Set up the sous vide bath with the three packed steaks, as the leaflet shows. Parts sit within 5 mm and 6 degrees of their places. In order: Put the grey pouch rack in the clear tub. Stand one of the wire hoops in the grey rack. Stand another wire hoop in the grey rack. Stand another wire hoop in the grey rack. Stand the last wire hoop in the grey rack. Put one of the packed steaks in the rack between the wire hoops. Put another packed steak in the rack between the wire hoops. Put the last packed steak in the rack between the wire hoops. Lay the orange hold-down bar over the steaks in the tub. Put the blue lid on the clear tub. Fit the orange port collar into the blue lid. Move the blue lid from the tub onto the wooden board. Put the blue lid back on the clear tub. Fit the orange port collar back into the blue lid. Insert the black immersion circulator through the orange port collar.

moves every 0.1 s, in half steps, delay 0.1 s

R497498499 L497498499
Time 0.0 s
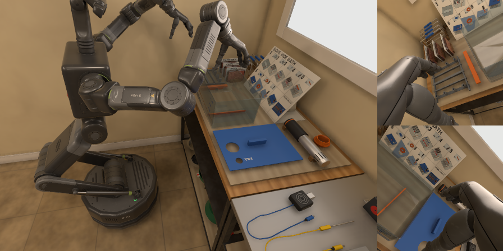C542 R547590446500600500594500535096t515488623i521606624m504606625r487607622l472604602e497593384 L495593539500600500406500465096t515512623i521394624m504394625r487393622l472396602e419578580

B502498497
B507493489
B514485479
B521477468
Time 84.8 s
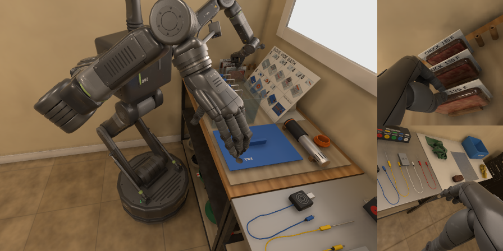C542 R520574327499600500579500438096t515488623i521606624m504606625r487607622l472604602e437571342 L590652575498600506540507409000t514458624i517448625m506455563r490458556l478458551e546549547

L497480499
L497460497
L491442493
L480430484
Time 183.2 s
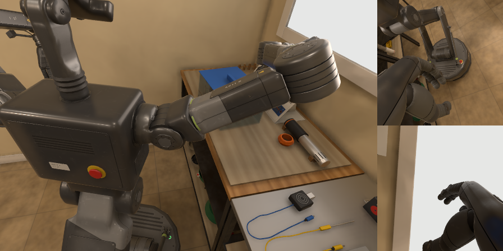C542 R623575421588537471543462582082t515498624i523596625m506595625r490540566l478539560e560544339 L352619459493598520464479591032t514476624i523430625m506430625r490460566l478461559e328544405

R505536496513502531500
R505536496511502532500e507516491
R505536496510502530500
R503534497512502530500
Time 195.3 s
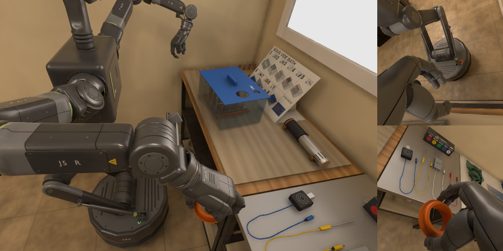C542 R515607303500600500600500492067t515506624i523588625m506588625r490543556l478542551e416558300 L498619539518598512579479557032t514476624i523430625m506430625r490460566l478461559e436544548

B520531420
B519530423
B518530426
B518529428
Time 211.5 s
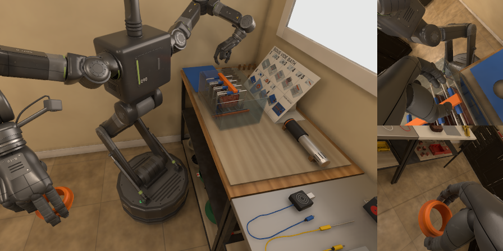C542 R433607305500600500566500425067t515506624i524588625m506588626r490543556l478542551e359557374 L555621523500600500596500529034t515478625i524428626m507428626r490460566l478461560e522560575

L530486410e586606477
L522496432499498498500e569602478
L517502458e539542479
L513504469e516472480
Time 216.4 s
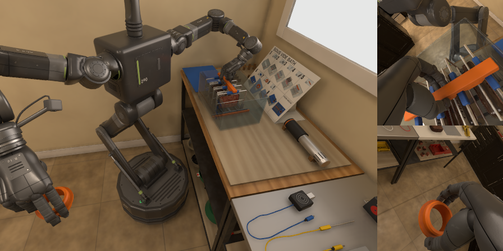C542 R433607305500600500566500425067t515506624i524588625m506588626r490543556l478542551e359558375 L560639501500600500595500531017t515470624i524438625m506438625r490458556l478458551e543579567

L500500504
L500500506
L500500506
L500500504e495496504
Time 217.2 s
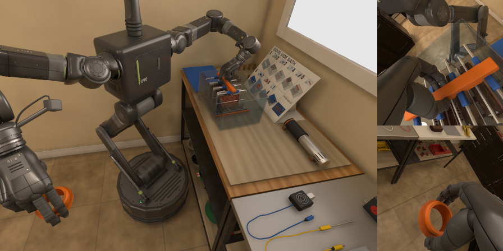C542 R433607305500600500566500425067t515506624i524588625m506588626r490543556l478542551e359557375 L559640503501600499595500531017t515470624i524438625m506438625r490458556l478458551e542580568

Lt500496499i500502499m500502499
Lt500501500i500499500m500499500
Lt500501500m500499500
Rt502516499 Lt500502500i500498500m500498500
Lt500502500i500497500m500498500
Lt500505500i500494500m500494500r500501501l500501501
Lt500505500i500493500m500493500r500503503l500500503
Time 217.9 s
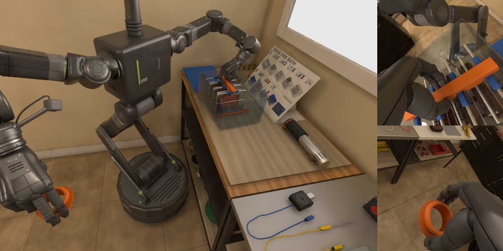C542 R433607305500600500566500425067t516506624i524588625m506588626r490543556l478542551e359557375 L559640503501600499595500531023t515473624i524435625m507435625r490458556l478458551e542580568

Li499495500r500501506l501502505
Lr500501505l500501503
Ll501502505
Lr500500502
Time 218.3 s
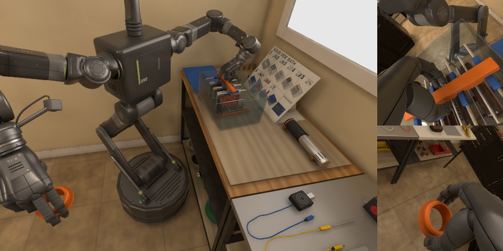C542 R433607305500600500566500425067t516506624i524588625m506588626r490543556l478542551e359557375 L559640503501600499595500531034t515478624i524429625m507428626r490460562l478460555e542580568

Lr500500502
Rt499516499 Lr500500502l500500502
L502496499r500500502
L502482499r500500502
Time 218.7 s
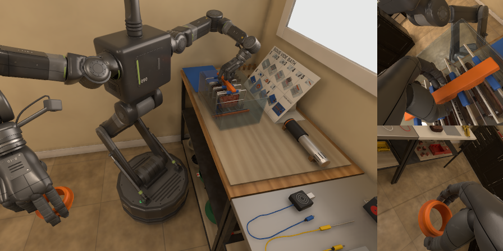C542 R433607305500600500566500425067t516506624i524588625m506588626r490543556l478542551e359557375 L559640503501600499595500531034t515478624i523429625m507428626r490460564l479461559e542580568

L502464499
L502444499
L500432504
L494434526e468436507
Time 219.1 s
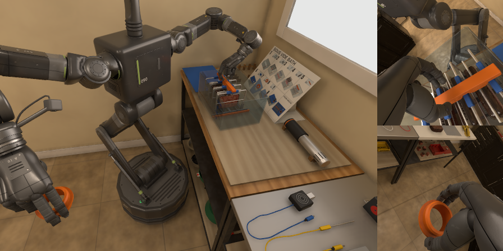C542 R433607305500600500566500425067t515506624i524588625m506588626r490543556l478542551e359557375 L559632503501600499595500531034t515478624i523429625m507428626r490460566l478461560e541577568

L487444553e445418514
L480470582e423418523
L474496600500502500500
L471518607
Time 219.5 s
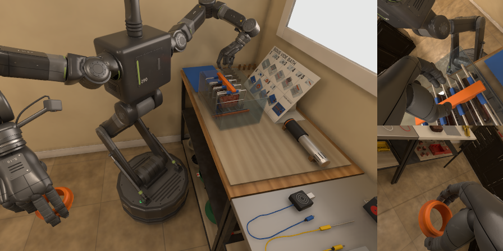C542 R433607305500600500566500425067t515506624i524588625m506588626r490543556l478542551e359558375 L556623515501600499595499531034t515478624i523429625m507428626r490460566l479461560e531562571

L472530609503502501500
Rt501516500 L474538604
L476542603503502501500
L475546601501502502500
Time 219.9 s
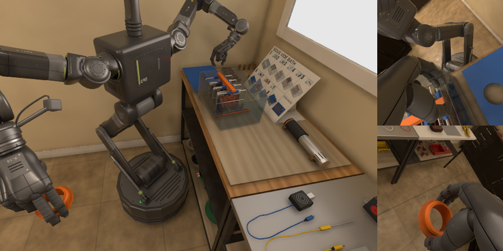C542 R433607305500600500566500425068t515506624i524588625m506588626r490543556l478542551e359558374 L550629536501600499595499530034t515478624i523429625m507428626r490460566l479461560e515554575

L476550599501504502500
L475554597
L475556597503502501500
L476560594
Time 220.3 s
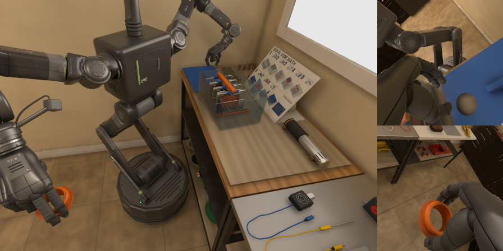C542 R433607305500600500566500425068t515506625i524588625m506588626r490543556l478542551e359558374 L545639557500600498596500529034t515478624i523429625m507428626r490460566l479461560e508552577

L479564589503502501500
L480568582
L484566570502502499500e507528512
L488554548
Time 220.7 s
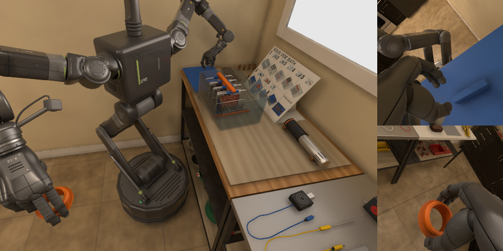C542 R433607305500600500566500425068t515506625i524588625m506588626r490543556l478542551e359558374 L540653574500600499596501528034t515478624i523429625m507428626r490460566l479461560e508555578

L494540526
L498522510
hold
hold
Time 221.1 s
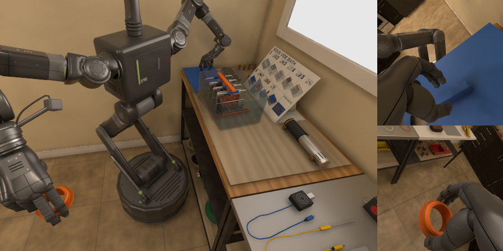C542 R433607305500600500566500425068t515506625i524588625m506588626r490543556l478542551e359558374 L538660580500600499596500527034t515478624i523429625m507428626r490460566l479461560e510559580

hold
hold
L499518498t500499500i500501500m500501500
Rt502516499 L499536498
L501546497
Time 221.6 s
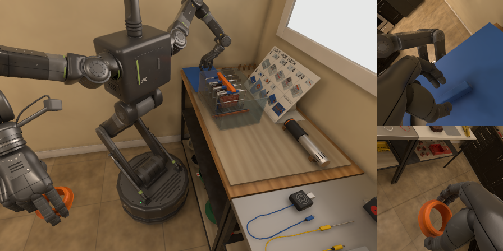C542 R433607305500600500566500425068t515506625i524588625m506588626r490543556l478542551e359558374 L538661580500600500596500527034t515478624i523429625m507428626r490460566l479461560e510560580

L502542499
L502526499
hold
hold
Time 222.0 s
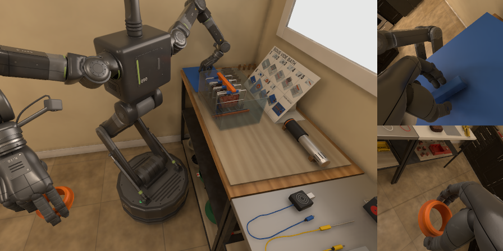C542 R433607305500600500566500425067t517506624i524588625m506588626r490543556l478542551e359558374 L538670580500600500596500527032t515477624i523430625m507429625r490460566l479461560e515564580

hold
hold
Lt500497500i500503500m500503500
Lt500495500i500505500m500506500
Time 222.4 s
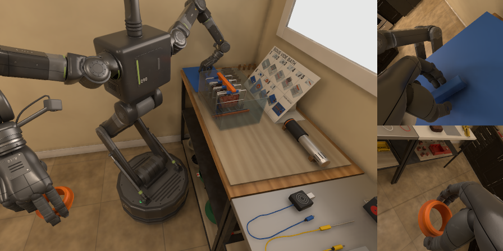C542 R433607305500600500566500425067t517506624i524588625m506588626r490543556l478542551e359558374 L538670580500600500596500527032t515477624i523430625m507429625r490460566l479461560e515564580

Lt500495500
Rt499516499 Lt500495500i500505500m500506500
Lt500495500i500505500m500506500
Lt500496500i500505500m500506500
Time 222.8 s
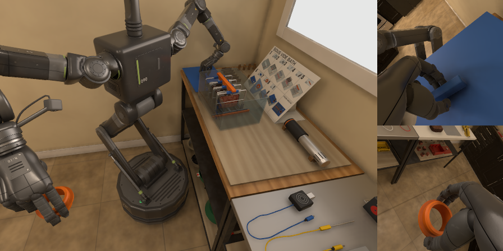C542 R433607305500600500566500425067t516506624i524588625m506588626r490543556l478542551e359558374 L538670580500600500596500527020t515471624i523436625m507436626r490460566l479461560e515564580

Lt500496500i500505500m500501500
Lt500495500i500505500
Lt500499500i500501500m499502499
Lt501492497i499504498m499506498r500500499l500500499
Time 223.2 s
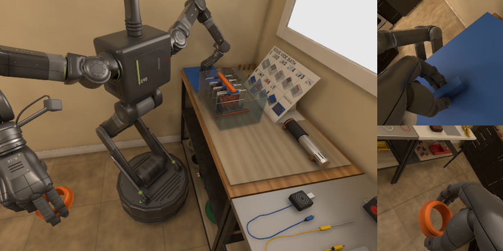C542 R433607305500600500566500425067t515506624i524588625m506588626r490543556l478542551e359558374 L538670580500600500596500527014t515468625i524440626m507438626r490460566l479461560e515564580

Lt501485495i499508497m499510497r500500497l501500497
Lt502480492i498510496m500510495
Lm500510496r500500497
Lt502480493i498510497r500500497l501500497
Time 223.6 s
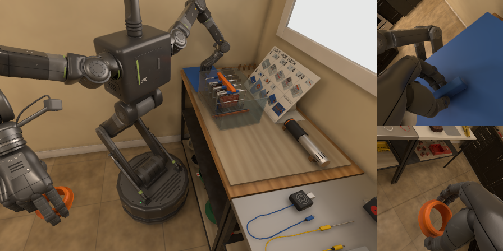C542 R433607305500600500566500425067t515506624i524588625m506588626r490543556l478542551e359558374 L538670580500600500596500527011t515467624i523441625m506441625r490460563l479461557e515564580

L499494498
L499478498r500500497
L502460499r500500497l500500498
L502440499e469470498
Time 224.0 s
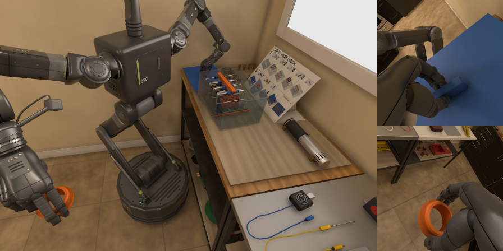C542 R433607305500600500566500425067t515506624i524588625m506588626r490543556l478542551e359558374 L538668580500600500596500527011t515466624i523441626m507441626r491460560l480461555e514563580

L501430497e464470498
L501426497r499499498l500499498e465468495
L501428497e469468493
L499428498e471468493
